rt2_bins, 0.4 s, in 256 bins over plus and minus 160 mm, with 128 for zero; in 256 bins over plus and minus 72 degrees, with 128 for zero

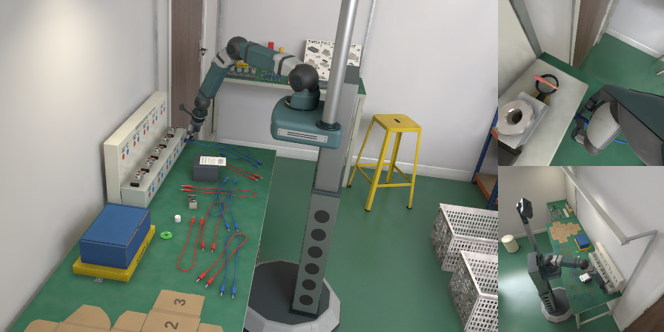R 605 -249 833, 26 50 -83, 3 -86 -51, 0, tips 17 38 106, 18 58 108, 7 46 63. Base. Camera -50 1718 1824, 15 -87 -47, -97 -21 8

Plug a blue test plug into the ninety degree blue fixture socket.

0 125 126 127 128 128 127 255 128 128 128 128 128 128 128 128 128 128 128 128
